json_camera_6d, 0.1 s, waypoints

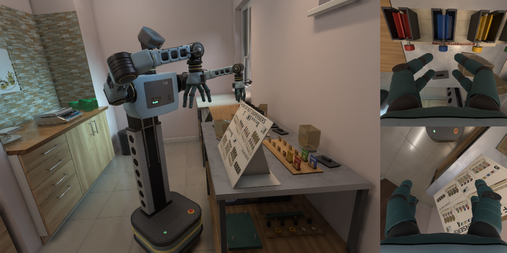R 34 -112 914, 8 95 30, 69 -27 67, 112, tips 19 -66 131, 19 66 131, -19 66 131, -19 -66 131. L 365 -198 1451, 14 94 31, 2 31 -95, 38, tips 19 27 131, 19 -27 131, -19 -26 131, -19 26 131. Base. Camera 494, -9 -95 -30
{"right": {"position": [0.034, -0.112, 0.914], "rotation": [-0.721, -0.153, 0.676, 0.688, -0.274, 0.672], "gripper": 0.112, "thumb": [0.019, -0.066, 0.131], "index": [0.019, 0.066, 0.131], "middle": [-0.019, 0.066, 0.131], "ring": [-0.019, -0.066, 0.131]}, "left": {"position": [0.365, -0.198, 1.451], "rotation": [0.989, -0.143, -0.022, 0.023, 0.305, -0.952], "gripper": 0.038, "thumb": [0.019, 0.027, 0.131], "index": [0.019, -0.027, 0.131], "middle": [-0.019, -0.026, 0.131], "ring": [-0.019, 0.026, 0.131]}, "base": [0.000, 0.000, 0.000]}

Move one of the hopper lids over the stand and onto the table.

{"right": {"position": [0.034, -0.112, 0.912], "rotation": [-0.720, -0.152, 0.677, 0.689, -0.275, 0.671], "gripper": 0.112, "thumb": [0.019, -0.066, 0.131], "index": [0.019, 0.066, 0.131], "middle": [-0.019, 0.066, 0.131], "ring": [-0.019, -0.066, 0.131]}, "left": {"position": [0.365, -0.197, 1.449], "rotation": [0.990, -0.136, -0.020, 0.023, 0.306, -0.952], "gripper": 0.037, "thumb": [0.019, 0.027, 0.131], "index": [0.019, -0.027, 0.131], "middle": [-0.019, -0.026, 0.131], "ring": [-0.019, 0.026, 0.131]}, "base": [-0.013, 0.014, -0.044]}
